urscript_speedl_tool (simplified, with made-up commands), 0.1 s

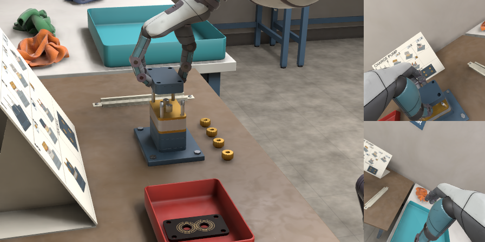R 57 140 1794, 0 100 0, -99 0 -13, 119, tips 21 -14 152, 30 130 154, 6 130 155. L -33 421 1196, -3 100 0, 97 3 25, 53, tips 21 -21 153, 34 -94 155, 9 -94 154. Camera 585, 0 40 92, 100 -1 0

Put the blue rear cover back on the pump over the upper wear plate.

right: speedl(in_tool([0.001, 0.001, 0.000, 0.00, 0.00, 0.00]), a=5)
right: rq_move(0)
right: set_thumb([0.000, 0.000, 0.000])
right: set_index([0.000, 0.000, 0.000])
right: set_middle([0.000, 0.000, 0.000])
left: speedl(in_tool([-0.015, 0.009, 0.022, 0.00, 0.00, 0.00]), a=5)
left: rq_move(173)
left: set_thumb([0.000, 0.000, 0.000])
left: set_index([0.000, 0.000, 0.000])
left: set_middle([0.000, 0.000, 0.000])
